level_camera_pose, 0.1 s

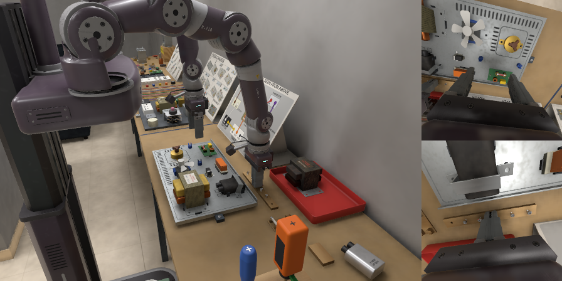R 137 563 806, 2 100 0, -32 0 95, 3. L -66 445 972, 0 100 0, -32 0 95, 75. Base. Camera 568, -1 45 89, 100 3 0
R534641452502600500468500595003 L484611493500600500468500595075 B500500500

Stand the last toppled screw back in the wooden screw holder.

R532641451501600500468500595000
